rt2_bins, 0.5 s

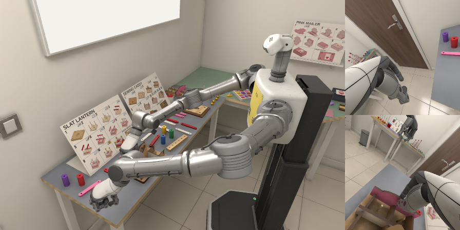R 716 226 888, 2 8 -100, 39 92 8, 0, tips 17 42 134, 18 57 136, 7 48 68, -11 39 68. L 703 549 972, 1 0 -100, -90 -43 0, 6, tips 17 -34 123, 18 -67 124, 7 -47 80, -11 -43 71. Base. Camera 384 1064 1720, 12 -84 -52, -99 -16 2

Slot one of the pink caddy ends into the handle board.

0 128 128 116 128 128 128 255 128 128 128 128 128 128 128 128 128 128 128 128 128 128 128 128 128 128 240 128 128 128 128 128 128 128 128 128 128 128 128 128 128 128
